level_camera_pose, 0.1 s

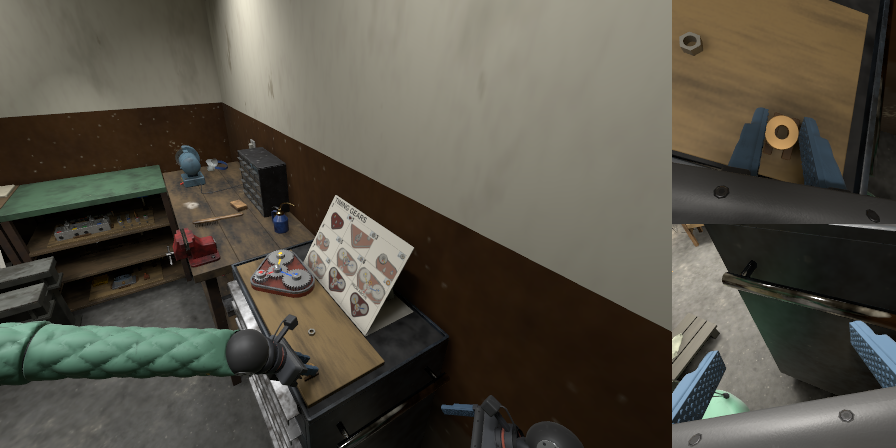R 231 721 351, -72 57 40, 45 -4 89, 110. L -68 681 494, 54 74 40, 60 0 -80, 29. Base. Camera 730, 0 49 87, 100 0 0
R558680338428557540545496589110 L483670374554574540560500420029 B500500500

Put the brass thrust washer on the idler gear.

L481663378554574540559500420000
